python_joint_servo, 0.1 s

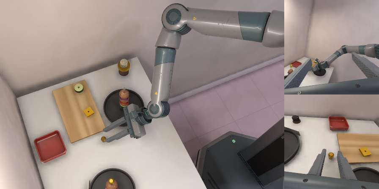R joints 60 54 -101 99 3 -56 -76, 695 -413 62, 75 -21 -63, -27 -96 0, 36. L joints 29 34 1 139 -74 68 9, 428 95 524, 12 -99 -7, -91 -14 38, 128. Torso joints 894. Camera 859 -4 1285, -28 -37 -89, -86 50 6
right.servo_j([1.052, 0.951, -1.755, 1.734, 0.057, -0.983, -1.329])
right.gripper.move(0.036)
left.servo_j([0.512, 0.591, 0.010, 2.423, -1.299, 1.180, 0.154])
left.gripper.move(0.128)
torso.move(0.894)

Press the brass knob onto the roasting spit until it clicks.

right.servo_j([1.031, 0.911, -1.751, 1.634, 0.045, -0.925, -1.318])
